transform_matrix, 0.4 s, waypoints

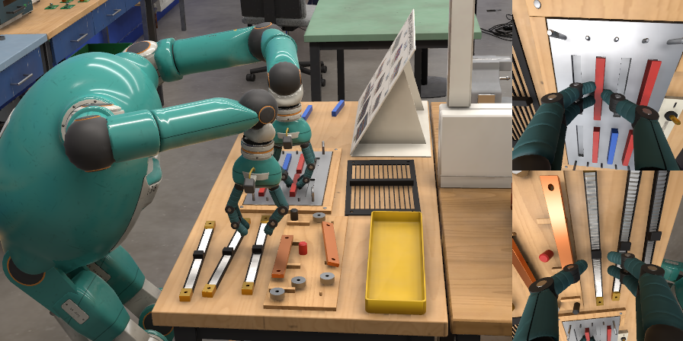R 417 -394 61, -7 1 -100, -100 6 7, 28, tips 0 -24 145, 12 22 147, -12 22 147. L 478 -101 26, 6 -1 -100, -100 8 -6, 6, tips 0 13 144, 12 -10 146, -12 -10 146. Base. Camera 575 -1830 779, -10 92 -39, 100 8 -6
right matrix: -0.058 -0.996 -0.071 0.417 -0.998 0.057 0.013 -0.394 -0.009 0.072 -0.997 0.061; gripper: 0.028; thumb: 0.000 -0.024 0.145; index: 0.012 0.022 0.147; middle: -0.012 0.022 0.147
left matrix: -0.082 -0.995 0.057 0.478 -0.997 0.081 -0.014 -0.101 0.009 -0.057 -0.998 0.026; gripper: 0.006; thumb: 0.000 0.013 0.144; index: 0.012 -0.010 0.146; middle: -0.012 -0.010 0.146
base: 0.000 0.000 0.000

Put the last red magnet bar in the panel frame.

right gripper: 0.029
left matrix: -0.082 -0.995 0.057 0.478 -0.997 0.081 -0.014 -0.101 0.010 -0.058 -0.998 0.026; gripper: 0.012; thumb: 0.000 0.017 0.144; index: 0.012 -0.013 0.146; middle: -0.012 -0.013 0.146
